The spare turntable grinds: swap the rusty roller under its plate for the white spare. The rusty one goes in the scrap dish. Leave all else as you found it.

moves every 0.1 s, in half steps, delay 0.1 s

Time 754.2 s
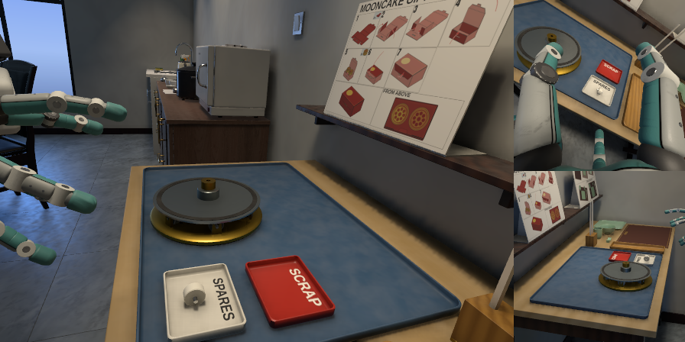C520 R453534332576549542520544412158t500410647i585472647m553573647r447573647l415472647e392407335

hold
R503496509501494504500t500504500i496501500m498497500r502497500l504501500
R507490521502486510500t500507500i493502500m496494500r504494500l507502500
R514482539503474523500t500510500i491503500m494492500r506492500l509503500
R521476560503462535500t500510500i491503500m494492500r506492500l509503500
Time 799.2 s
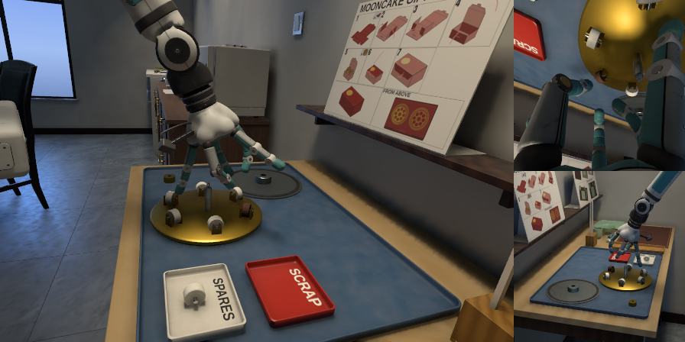C520 R494555397541591509517483597044t500470647i609465633m518525647r482524646l391464632e404420377

R520514503497500522500
R532524505492498535500
R536530506491498545500
R529534507491500545500
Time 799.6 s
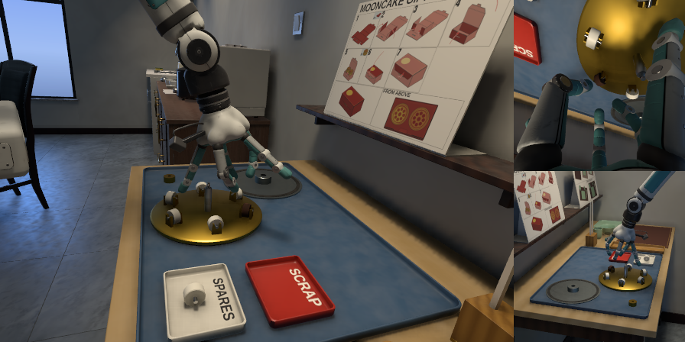C520 R498559398524597505518490598045t500470647i609465633m518525647r482524646l390464632e417426380

R520536503492500537500
R510538502494498525500
R502540500m499499500l497499497
R498538500t500504500m497496500r502497500
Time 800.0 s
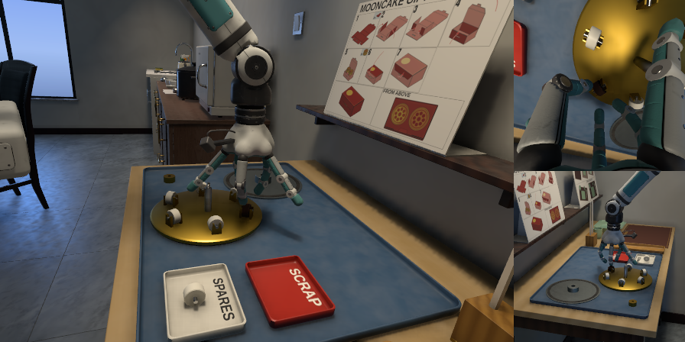C520 R502567399499600500519500598045t500470647i609465633m518525647r482524646l390464632e430435383

R498530498t500505500m497495500r503496500
R500520498t500505500m497495500
Rt500505500m497495500r503496500
Rt500505500m496495500r503496500
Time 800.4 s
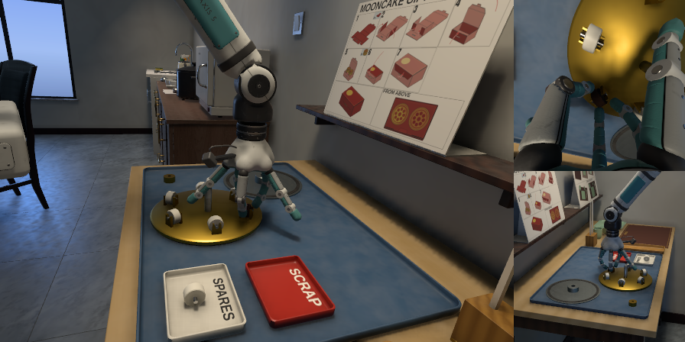C520 R501573398499600500519500598034t500475647i609465633m515520647r485521646l390464632e433437383

Rt500505500m496495499r503496500
R498498500t500505500m498497499r503496500
Rt500505500m499499499r500500499
Rt500502499m498497499r502498499
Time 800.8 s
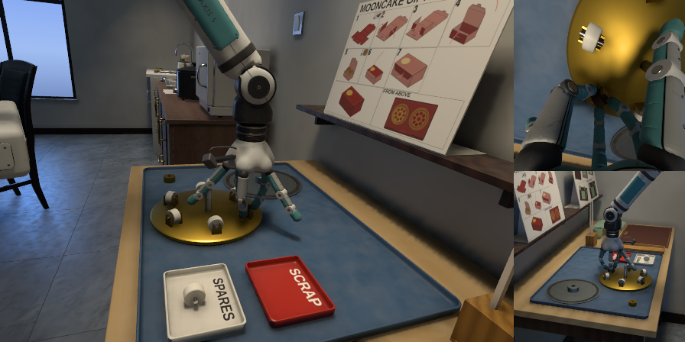C520 R501573399500600500519500598026t500480647i609465633m513517647r487518647l390464632e432437384

Rt500504497i502499498m496495497r504496497l499499499
Rt500507495i499500501m494492495r506493496l502501502
R498488500t500508495i496501504m494492495r506493496l505502504
R498470500i494502505l507502506
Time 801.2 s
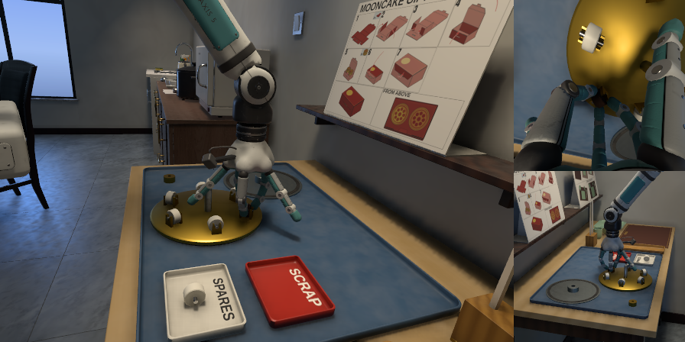C520 R501573399500600500519500598025t500481646i608465634m512516647r487518646l391465632e432437383

R498454498i494502505l507502505
R498448498t500507497i495502504m494494497l506502505
R500442488501506496500m494496497l505502504
R502432474504514488500l505502503
